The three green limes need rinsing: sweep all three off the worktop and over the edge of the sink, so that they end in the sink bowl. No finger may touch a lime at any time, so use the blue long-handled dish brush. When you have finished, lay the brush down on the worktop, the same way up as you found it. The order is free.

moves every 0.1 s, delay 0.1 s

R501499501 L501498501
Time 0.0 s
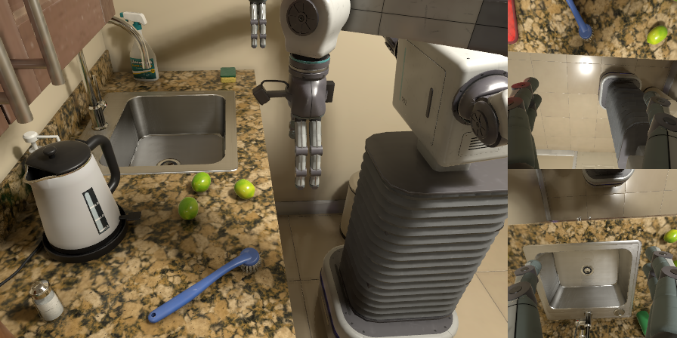C537 R501576508500600500506500400126t500425646i512574647m488574647e565534576 L521589378500600500493500600126t500575645i512426647m488426647e612533346

L501498500
L502498497500499500500
L503498493500498501500
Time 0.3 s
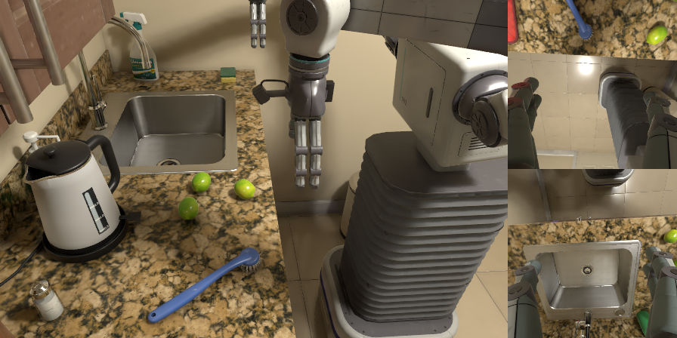C537 R501576508500600500506500400126t500425646i512574647m488574647e565534576 L521589378500600500493500600126t500575645i512426647m488426647e612533346

L504497488500496501500
L506495484500495501500
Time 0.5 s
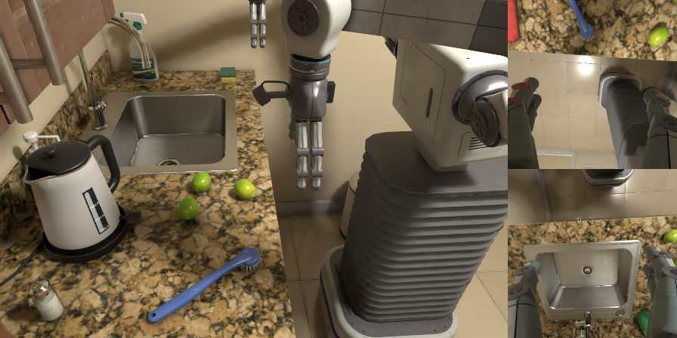C537 R501576508500600500507500400126t500425646i512574647m488574647e565534576 L521589377499600500492500600126t500575645i512426647m488426647e613534345

L507495479500493502500e511503495
L509496475500492502500e513504495
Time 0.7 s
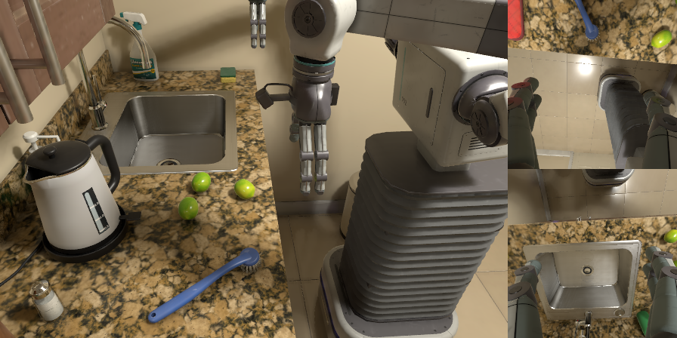C537 R501576508500600500507500400126t500425646i512574647m488574647e565534576 L522588373499600500488499599126t500575645i512426647m488426647e615535344

L510496472500491502500e514506493
L512497469501490502500e515510491
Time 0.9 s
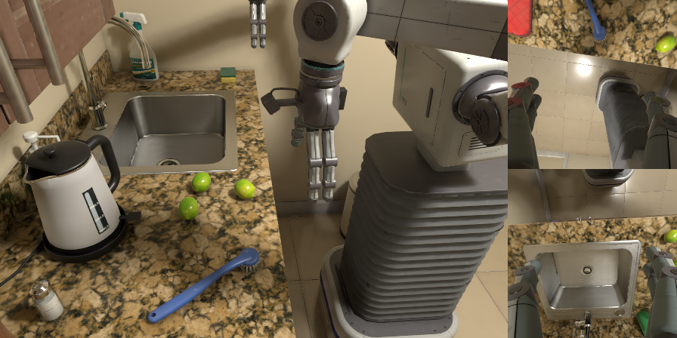C537 R501576508500600500507500400126t500425646i512574647m488574647e565535576 L523587368497600501482499598126t500575645i512426647m488426647e618536342

L513498467501489502500e517511490
L515501465502489502500e517515489
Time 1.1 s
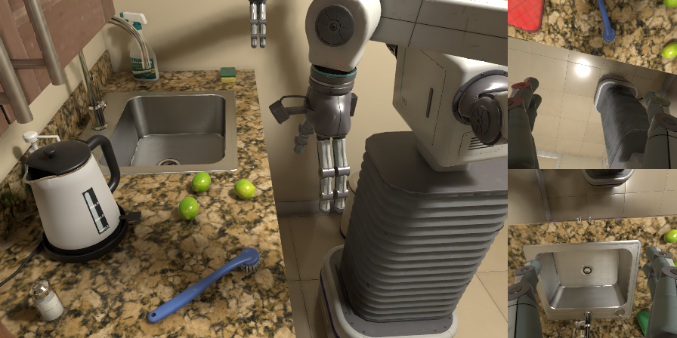C537 R501576508500600500507500400126t500425646i512574647m488574647e565534576 L525587361495600501475498597126t500575645i512426647m488426647e623538340

L516503466503488501500e517517489
L517507466503488501500e516520489
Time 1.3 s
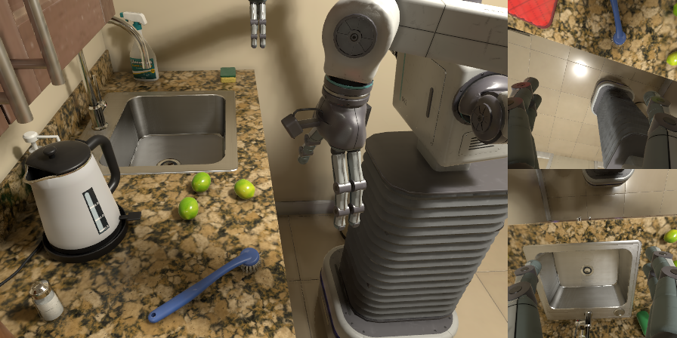C537 R501576508500600500507500400126t500425646i512574647m488574647e565534576 L528587353494600502467496594126t500575645i512426647m488426647e627542337

L516510468503488501500
L515513472504489500500
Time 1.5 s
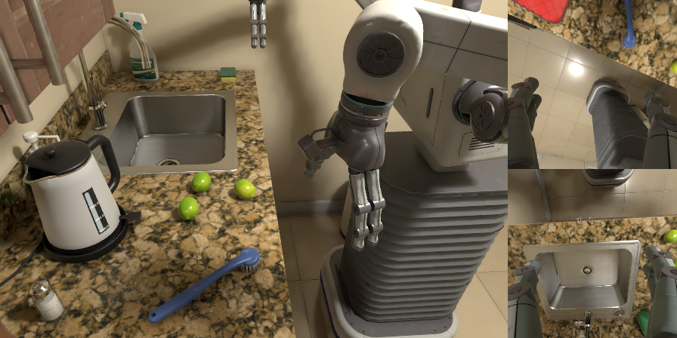C537 R501576508500600500507500400126t500425646i512574647m488574647e565535576 L532589346493600505458492591126t500575645i512426647m488426647e631547335

L514517477504490500500e511526489
L512519481504491500500e507531488
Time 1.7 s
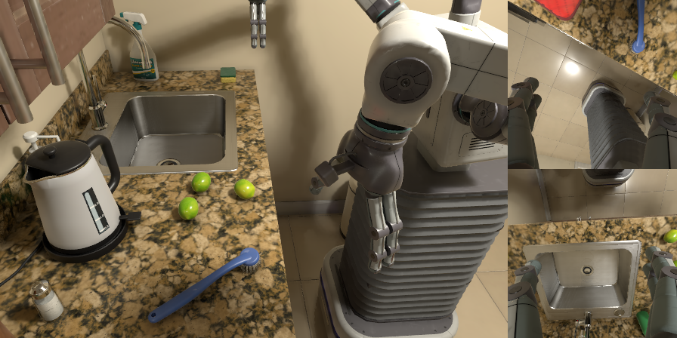C537 R501576508500600500507500400126t500425646i512574647m488574647e565535576 L535593339492599508451489586126t500575645i512426647m488426647e635552332

L509522485505492499500e503532489
L506524490505492498500e499533490
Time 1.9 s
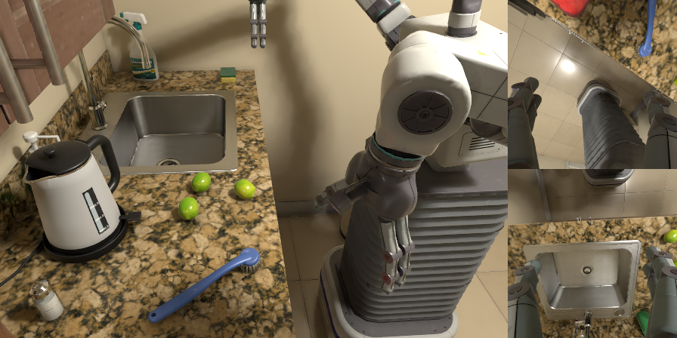C537 R501576508500600500507500400126t500425646i512574647m488574647e565535576 L537598334491599511444485581126t500575645i512426647m488426647e638562329

L502525496505494498500e494533491
L498525501504495498500e490534492
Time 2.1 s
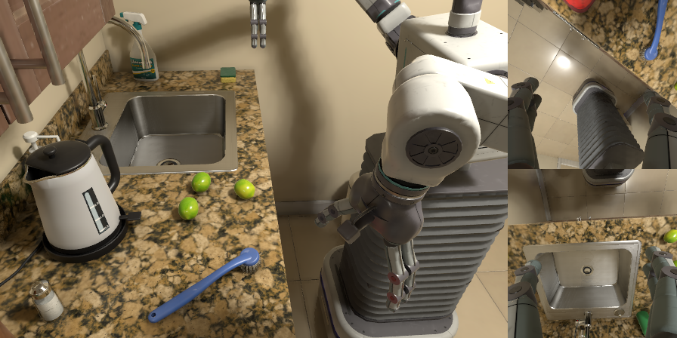C537 R501576508500600500507500400126t500425646i512574647m488574647e565535576 L538603332491599514440483578126t500575645i512426647m488426647e638565328

L494525506503496497500e485534493
L490522511503498497500e480533494
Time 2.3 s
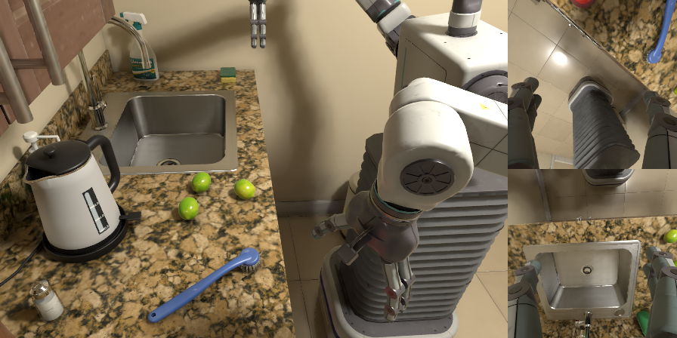C537 R501576508500600500507500400126t500425646i512574647m488574647e565535576 L537610332492598518436481574126t500575645i512426647m488426647e635575325

L488519515502500497500e478529496
L485516518
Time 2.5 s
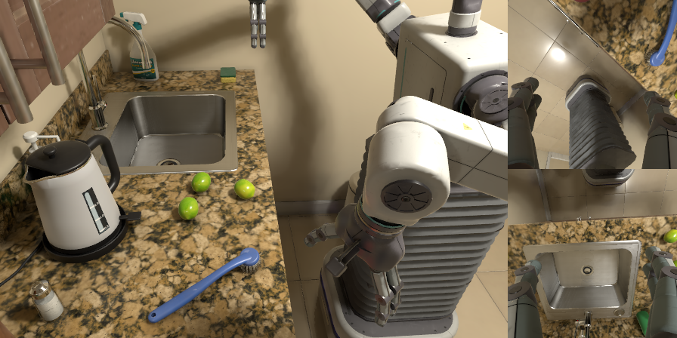C537 R501576508500600500507500400126t500425646i512574647m488574647e565534576 L535614334494598520435481573126t500575645i512426647m488426647e633578325

L484514521499501498500e473522499
Re499499498 L483509523498502497500e471518501
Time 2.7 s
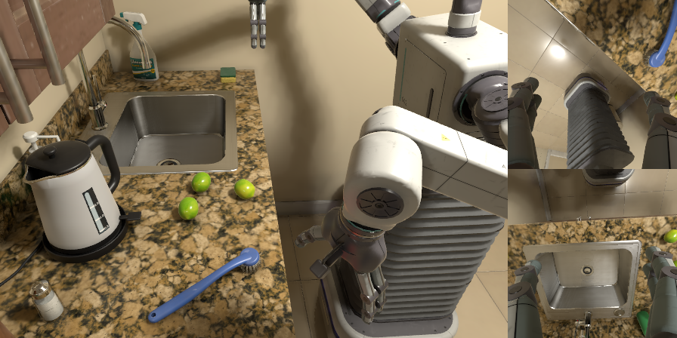C537 R501576508500600500506500400126t500425646i512574647m488574647e565535576 L532618337496598521435482574126t500575645i512426647m488426647e629583325

L482506523497502498500e470512502
R502499501 L480503525496503498500e467510504
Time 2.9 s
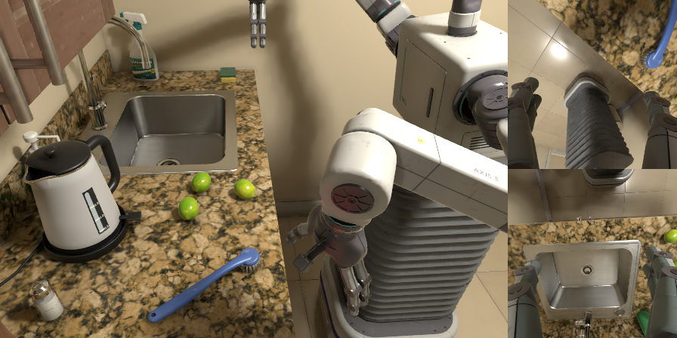C537 R501576508500600500506500400126t500425646i512574647m488574647e565534576 L527621343499598519436485575126t500575645i512426647m488426647e620588325

L481500524495503499500e468505505
L484498522495503499500e474502505
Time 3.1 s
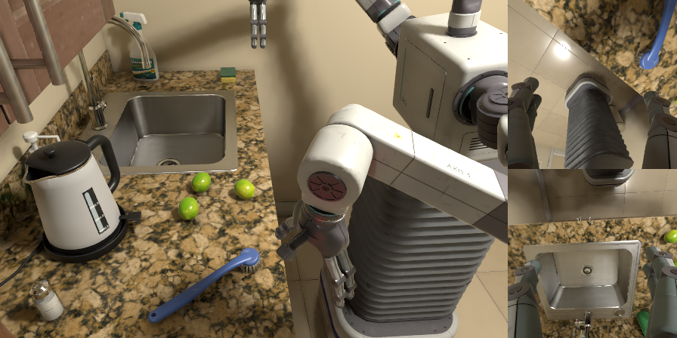C537 R501576508500600500507500400126t500425646i512574647m488574647e565534576 L524622347500599517437487576126t500575645i512426647m488426647e616589325

L486496521494503500500e473499506
L486494519494502500500e476496506
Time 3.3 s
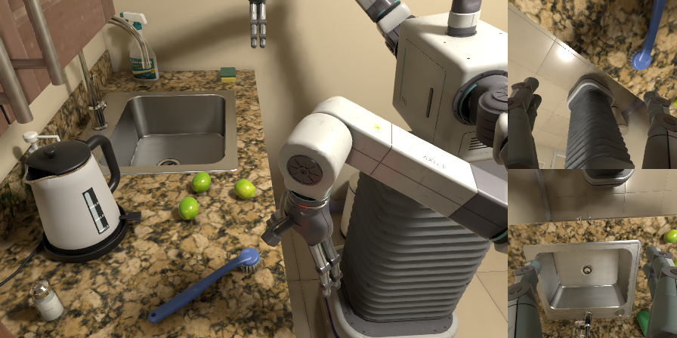C537 R501576508500600500506500400126t500425646i512574647m488574647e565534576 L520622351501599513438491578126t500575645i512426647m488426647e611589326

L487493519494502500500e475495507
L489492516494502500500e478494507
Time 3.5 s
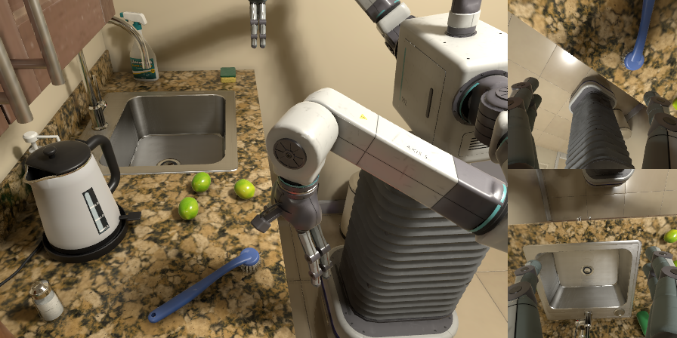C537 R501576508500600500506500400126t500425646i512574647m488574647e565534576 L516621355502600508440494580126t500575645i512426647m488426647e606588328

L491492514494502501500e483494506
L493492511494501501500e484493506
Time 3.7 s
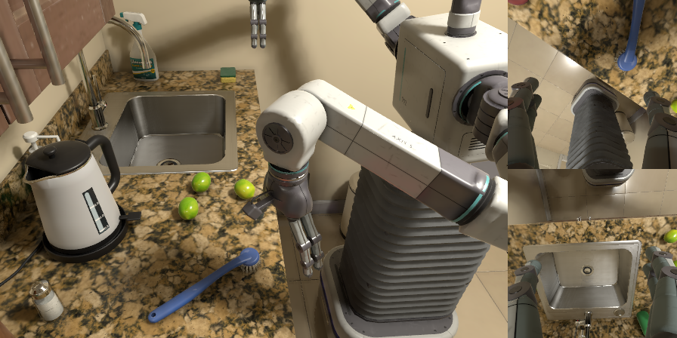C537 R501576508500600500507500400126t500425646i512574647m488574647e565534576 L514620359502600504441498581126t500575645i512426647m488426647e602587329

L495493510495501501500e487494505
L496494507496501501500e490494504
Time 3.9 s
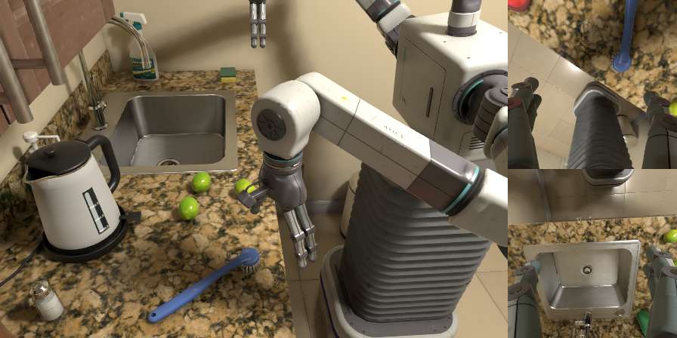C537 R501576508500600500507500400126t500425646i512574647m488574647e565534576 L512618361502600499442501581126t500575645i512426647m488426647e599585330

L497495506497501500500
L498496504498500500500
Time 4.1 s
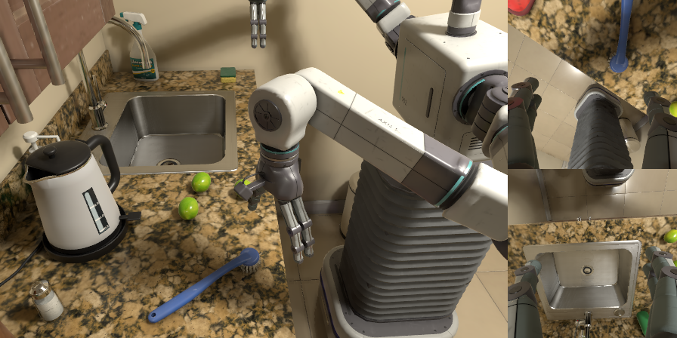C537 R501576508500600500507500400126t500425646i512574647m488574647e565534576 L510617362501600496442504582126t500575645i512426647m488426647e597584331

hold
hold
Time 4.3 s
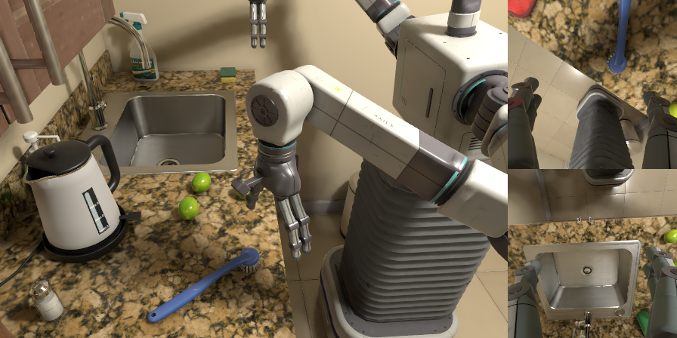C537 R501576508500600500507500400126t500425646i512574647m488574647e565534576 L510617363501600494442505582126t500575645i512426647m488426647e596584331

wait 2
L502497502
hold
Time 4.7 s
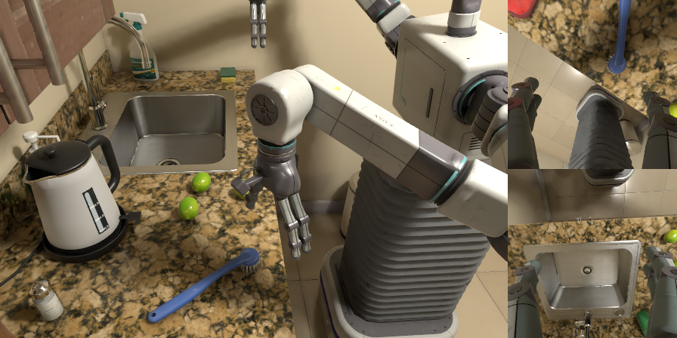C537 R501576508500600500507500400126t500425646i512574647m488574647e565534576 L510617363501600494442505582126t500575645i512426647m488426647e596584331

L502497502
hold
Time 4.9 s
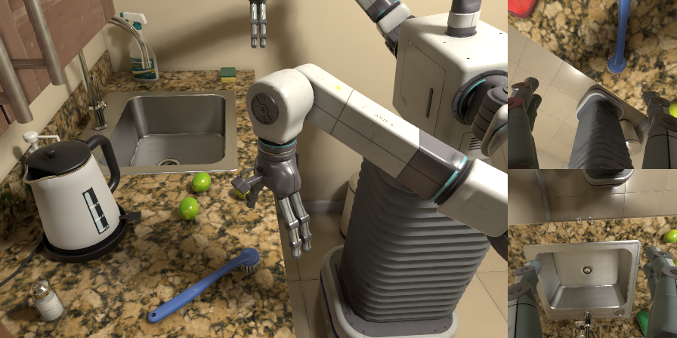C537 R501576508500600500506500400126t500425646i512574647m488574647e565534576 L510616363501600494442505582126t500575645i512426647m488426647e596584331

hold
R502499502 L500498500t500499500i500501500m500501500
R503501507 L492499498t500494500i500506500m500506500
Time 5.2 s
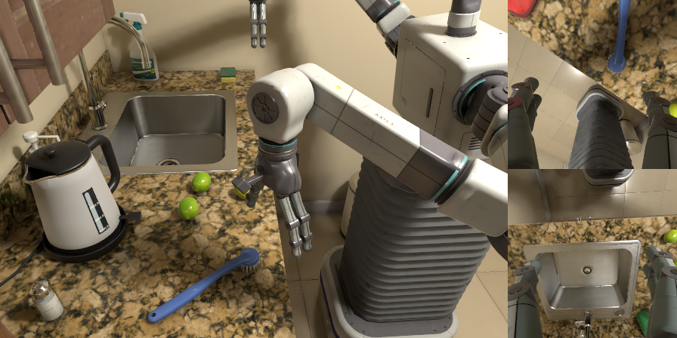C537 R501576508500600500507500400126t500425646i512574647m488574647e565534576 L510616363501600494442505582126t500575645i512426647m488426647e596584331

R504504513 L483501495t500488500i500512500m500512500
R506507520 L470503490499500501500t500488500i500512500m500512500
